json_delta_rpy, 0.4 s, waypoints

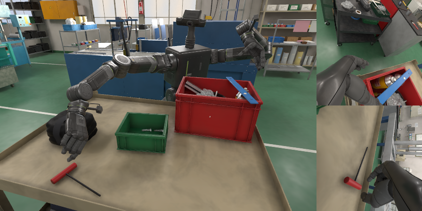R 439 -857 73, 10 -65 -75, 97 24 -8, 17, tips 15 24 125, 15 70 125, 6 43 74, -10 40 66, -22 39 60. L 464 27 298, 28 -79 -55, -75 -54 39, 96, tips 15 12 123, 21 -106 124, 4 -106 125, -13 -107 122, -28 -104 102. Camera 1015 -834 499, -77 45 -44, 51 86 0

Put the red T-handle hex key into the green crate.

{"right": {"position": {"x": 3.1, "y": 0.9, "z": -61.2}, "rotation": {"roll": 0.0, "pitch": 0.1, "yaw": 0.5}, "thumb": {"thumb_x": 0.2, "thumb_y": -0.2, "thumb_z": 0.2}, "index": {"index_x": -0.1, "index_y": 0.3, "index_z": 0.0}, "middle": {"middle_x": 0.0, "middle_y": 0.0, "middle_z": 0.1}, "ring": {"ring_x": -0.1, "ring_y": 0.1, "ring_z": 0.1}, "little": {"little_x": 0.6, "little_y": 0.0, "little_z": 0.5}}, "left": {"position": {"x": 0.3, "y": 0.3, "z": -0.2}}}
